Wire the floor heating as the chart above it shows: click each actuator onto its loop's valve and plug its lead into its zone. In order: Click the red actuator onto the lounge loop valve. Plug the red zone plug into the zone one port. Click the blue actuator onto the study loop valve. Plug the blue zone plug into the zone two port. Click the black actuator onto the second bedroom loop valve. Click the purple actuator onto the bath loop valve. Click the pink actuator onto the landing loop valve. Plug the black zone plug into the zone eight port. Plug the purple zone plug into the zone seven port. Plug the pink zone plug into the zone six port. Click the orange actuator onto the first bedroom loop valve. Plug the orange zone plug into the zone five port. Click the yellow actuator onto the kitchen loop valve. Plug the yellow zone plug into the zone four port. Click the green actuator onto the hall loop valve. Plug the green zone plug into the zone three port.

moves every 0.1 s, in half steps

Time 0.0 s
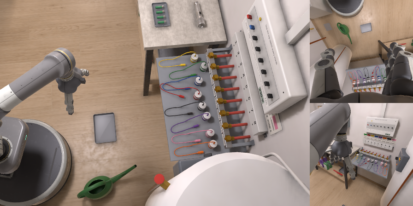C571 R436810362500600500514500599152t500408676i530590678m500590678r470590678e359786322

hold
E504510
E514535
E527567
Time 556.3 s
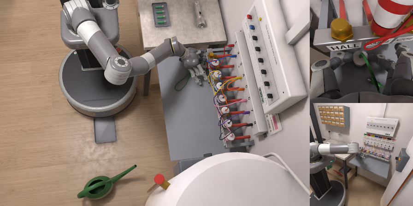C571 R600891434576564490490495401033t500468658i530601673m500524659r470601674e482800383

R468490498i500494503
R462488497500502500500
R458480498500506500500m500469484r500498501e472486487
R456466499500512500500e479482493
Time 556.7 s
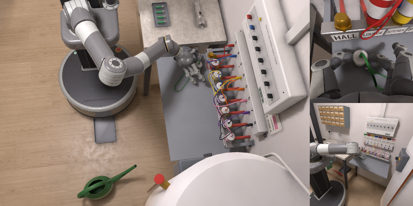C571 R591887433576564487487496401033t500468658i530595676m500524659r470597676e477797381

R454456500500518500500
R456450502500520500500
R462448504500524500500
R475442507500530500500
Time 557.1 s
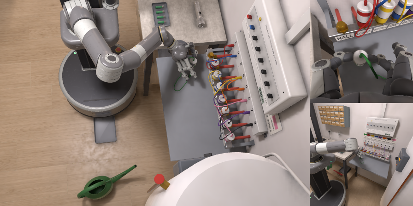C571 R582876433573564475470496405033t500468658i530595676m500524659r470596676e474789382

R490442513500534503500
R508444519500536503500e557450557
R523446523498536501500e565454566
R531450524498536501500e568458574
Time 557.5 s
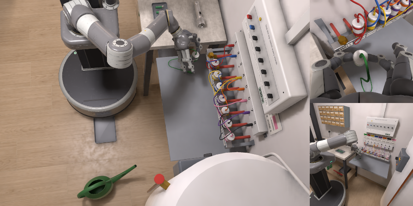C571 R584864437563564457447496416033t500468658i530595676m500524659r470596676e485778393

R536456523498532501500e563466573
R539468520500524500500e550480560
R540478515500516500500e540492547
R540486512500510500500e533506532
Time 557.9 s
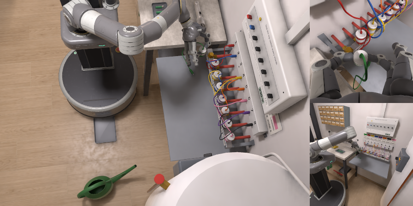C571 R592857440555565447433496426033t500468658i530595676m500524659r470596676e496773405

R537494509
R535500506499502498500
R535500503
R534500504
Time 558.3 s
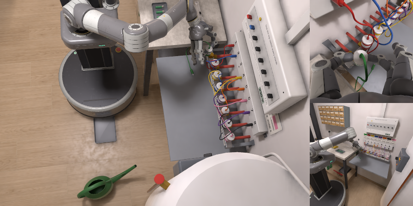C571 R600857441554564446432495427033t500468658i530595676m500524659r470596676e501776410

R531502504
R531502504e515520506
R522500503m500467481r500499500
R510500503
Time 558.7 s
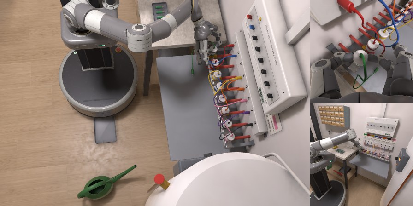C571 R606858442554564446432495427033t500468658i530595676m500524659r470595676e505779412

R501498502
hold
hold
R499508496502500503500
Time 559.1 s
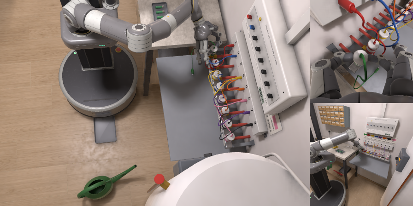C571 R606858442554564446432496427033t500468658i530595676m500524659r470594676e505779412

R499518493504500505500
R501522494
R499522498
R498524501
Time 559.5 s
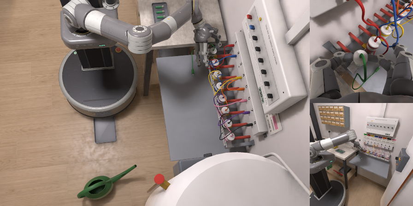C571 R606863441553566447432496427033t500468658i530595676m500524659r470594676e505782411

R499530498e505520496
R499532498e506526495
R497540500
R497540500
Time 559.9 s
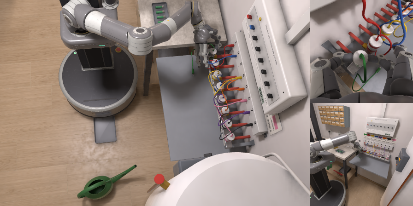C571 R607864441554565446432496427032t500468656i530595676m500524657r470594676e506784411

hold
hold
R494526499
R494514499
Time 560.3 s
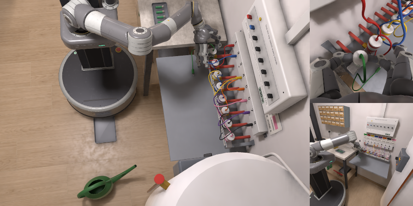C571 R607864441554566447432496427032t500468656i530595676m500524657r470594676e506784411

R496502501
R496492501
R497492500
R497492500
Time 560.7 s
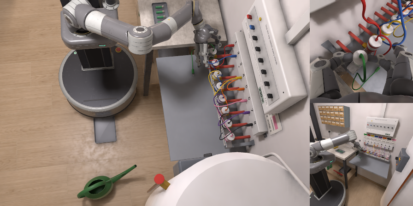C571 R606864441553566447432495427033t500468657i530595676m500523659r470594676e506783411

hold
hold
R497498500t500520492i500502499m500471485r500503499
R497502500t500510498i500514492m500486496r500514492
Rt500498503i500524486m500506503r500521488
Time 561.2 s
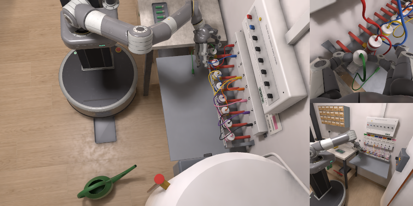C571 R606864441553566447432495427034t500467658i530603672m500524660r470602672e506782411

R496500501t500494503i500521486m500513505r500521487
R489492509i500515489m500515504r500518487e496496498
R479478519t500495501i500505496e493484501
R468460530t500497501i500505496m500504500e491466507
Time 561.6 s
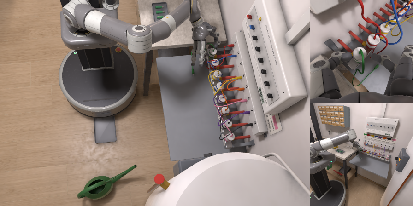C571 R604861443553566447432496427052t500462661i530620661m500537664r470623659e505781411

R460452539t500499501i500504496m500499500e488454514
R453452537501502502500i500503497m500499500e484450515
R442456530504506505500i500503497m500499500e479448512
R431464516505510506500i500505496e472448507
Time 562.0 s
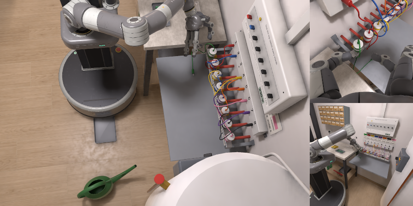C571 R591850451551568447431496428053t500461662i530621660m500537664r470624657e501770414

R424476504509512508500e464450500
R421484494511516511500i500503497e459454494
R422494485513518513500e460464488
R436514471514520512500e467482478
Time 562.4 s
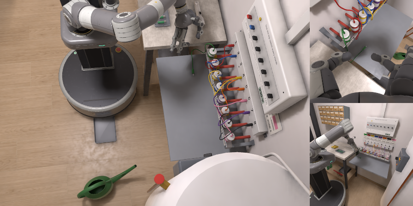C571 R574848449540575448423497436053t500461662i530625657m500537664r470624657e492760412

R454534458517522512500e475504469
R476550450517520512500e486524463
R494556451513516510500e497538464
R504558456512514509500e504544469
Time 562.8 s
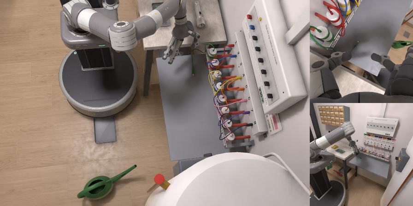C571 R569859439527584452415498447053t500461662i530625657m500537664r470624657e489764405

R509560463509512505500e509548473
R512560467508510504500
R515558473508508504500
R515558478507508502500
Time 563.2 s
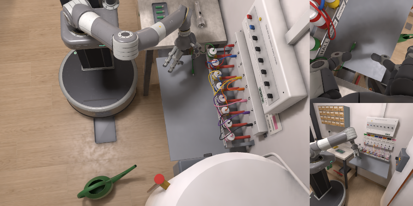C571 R572872432520588456411498454053t500461662i530625657m500537664r470624657e491774400

R515554480506506501500e513544487
R514548486506504501500e510542487
R513540487504504502500e511538491
R506522495
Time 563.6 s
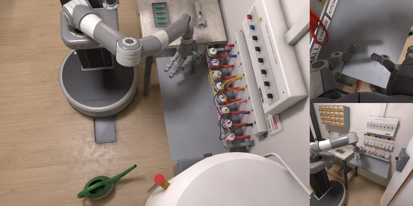C571 R575883429517589459410498457053t500461662i530625657m500537664r470624657e494783397

hold
hold
R499498498
hold
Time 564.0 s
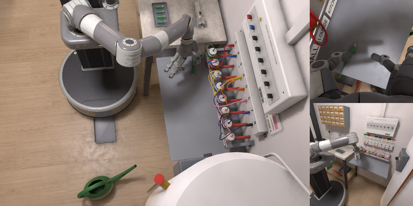C571 R575883429518589458410498457053t500461662i530625657m500537664r470624657e494784397

hold
Rt500503497m500496496
Rt500512496m500488496
Rt500505499i500497502m500492498r500499501
Rt500499499i500500501m500500499r500500499
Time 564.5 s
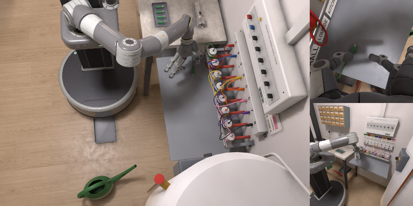C571 R575883429518589458410498457038t500468659i530624657m500529661r470624657e494784397

Rt500505499m500496500
Rt500502500i500499502m500487495r500499500
Rt500498500i500501500m500497500r500503497
Rt500503500m500500501
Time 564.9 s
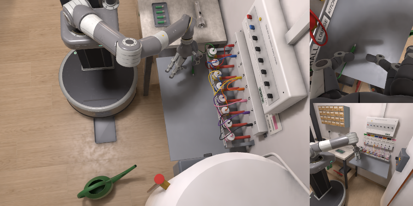C571 R575883429518589458410498457030t500469658i530624658m500522658r470619662e494784397

Rt500509496i500498502m500492497r500504497
Rt500504499i500500499m500501500r500505495
Rt500502500
Ri500503497m500506502r500503497
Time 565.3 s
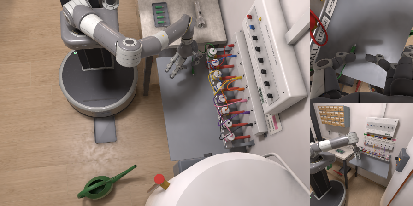C571 R575883429518589458410498457026t500473657i530621660m500522659r470623658e494784397

R501502502i500503497
R507510499500500497500i500503497
R514520499502500496500i500503497
R519526498502500496500i500503497
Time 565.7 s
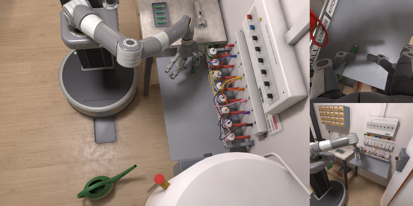C571 R576884429519589459410499457029t500473658i530619662m500525660r470625657e495786397

R519528498502502496500i500503497
R517526499502502496500i500503497
R517526499i500507494e510528500
R513526500498502501500e516526508
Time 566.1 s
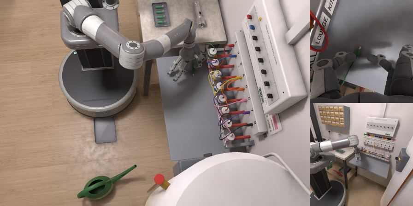C571 R581891428521589460409502458029t500473658i530618663m500525660r470625657e497791397

R510524500497504505500i500508493e520516515
R507522499496504508500i500503497e523514520
R506520501496504508500e526516523
R506518501496504508500
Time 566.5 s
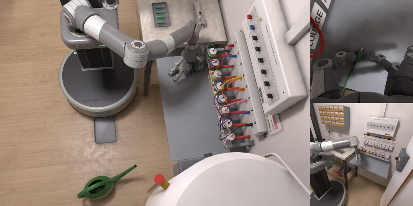C571 R583896428514589457408496461029t500473658i530625657m500525660r470625657e502795402

R504514502496504508500
R503508500
hold
hold
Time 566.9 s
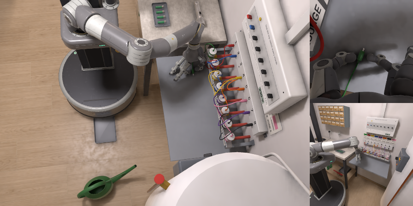C571 R584898428511589455407492463028t500474657i530625657m500525660r470625657e505796404

Rt500503501m500496500
hold
Rt500503501m500495500
Rt500503501m500496501
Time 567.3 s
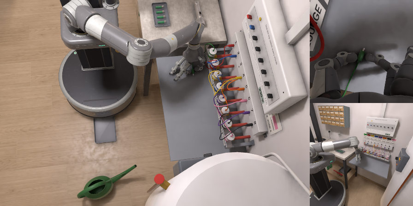C571 R584898428511589455407492463021t500477657i530625657m500521660r470625657e505796404

R497504500m500496501
Rt500503501m500495500
Rt500503501m500495500
Rt500503501m500495500
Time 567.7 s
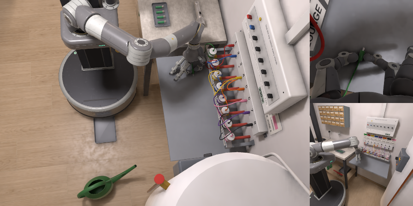C571 R584898429511589455407493463012t500480658i530625657m500515660r470625657e505796404

Rt500503500m500495500
Rt500504500m500498499
Rt500505497i500497503m500489493r500497503
Rt500512493i500493506m500478485r500493506
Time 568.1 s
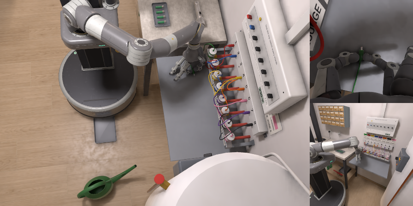C571 R584898428511589455407492463007t500482657i530624658m500513660r470624658e505796404

Rt500517489i500493506m500470478r500493506
Ri500492506m500471479r500492506
Rt500519489i500492506m500470479r500492506
Rt500519488i500492506r500492506
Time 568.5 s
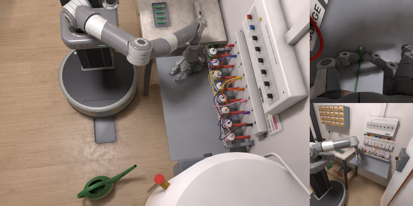C571 R584898428510589455408491463006t500482658i530614666m500512660r470619661e505796405

Ri500492505r500492506
Ri500492505
Ri500492505r500492506
Ri500492505
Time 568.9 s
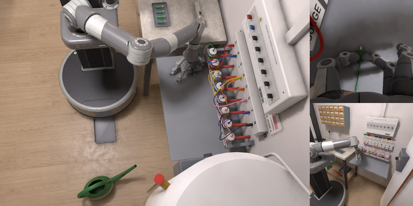C571 R583898428509589455408491463006t500482658i530604672m500512660r470618662e505796405

R499504498
R492494496500502497500
R480484490500504497500
R462480481502512496500t500519487r500492505
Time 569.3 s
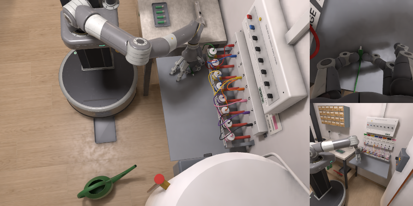C571 R580896427509589455407492465006t500482658i530600675m500511660r470612667e504794404

R446482471502520496500t500517489i500498501m500474482r500492505e466468473
R441488467501524494500t500513491i500497501m500479486r500492505e466472473
R443490466501526494500t500514491i500498501r500492505e466472476
R442492465501526494500t500516489i500499500m500476483r500492505e465470479
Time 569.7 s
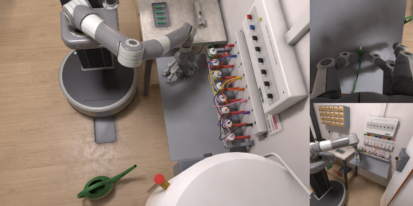C571 R567893420505589454401497483006t500482658i530597676m500511660r470602673e496787398

R442494462499524493500t500518488i500499500m500473481r500493503e463470478
R443496461497524490500t500519487m500471478r500496502e463472478
R443498461496524488500t500518488i500498501m500472480r500497501e462474481
R445500459496524488500i500498501r500497501e464476483
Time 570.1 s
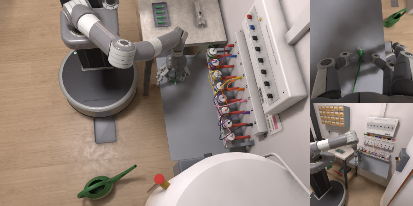C571 R555892411503588452400505502006t500482658i530595676m500511660r470597676e487780393

R446502461494524487500t500519486m500471478e465478484
R448502467494522482500i500499500e467478488
R449508471492520481500e473484491
R451510473490520480500e478484495
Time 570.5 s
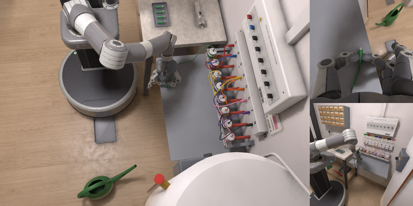C571 R544893404506585447403517516006t500482658i530594677m500511660r470594676e479775390

R455512479488518479500e485488497
R464512483490516480500
R473514485493512485500
R488520491497508492500
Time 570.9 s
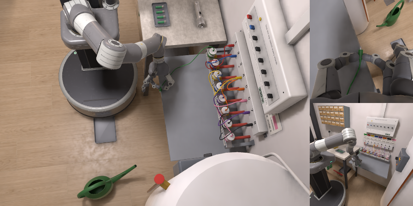C571 R536896400512579440410533527006t500482658i530594677m500511660r470594676e477774389

R499522496
R504514499t500518487m500472480
R500506500500500500500t500515490i500499501m500477485r500499501
R499504498t500517489i500499500m500474482r500499500
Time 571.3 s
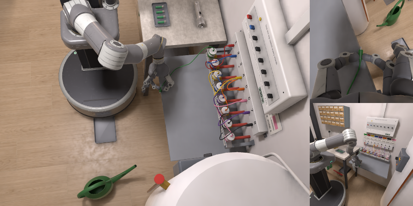C571 R536898400512579440410534527006t500482658i530594677m500511660r470594677e478776389

Rt500519488i500499500m500472480
Rt500519487i500501500m500471479r500501500
hold
Ri500501500r500501500
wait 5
R500508497492502503500t500517489m500474482
R501512494485504504500t500507496m500488494e542514521
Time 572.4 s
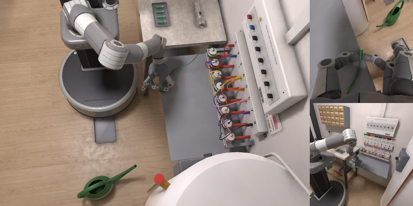C571 R536898399511579439410534527006t500482658i530594677m500512660r470594677e480776390

R500512497482506506500t500499500m500500501e552514530
R499512496481508508500t500498500m500502500e559514540
R500512497478508507500t500498500m500503500e562518543
R500508500479508506500t500499500
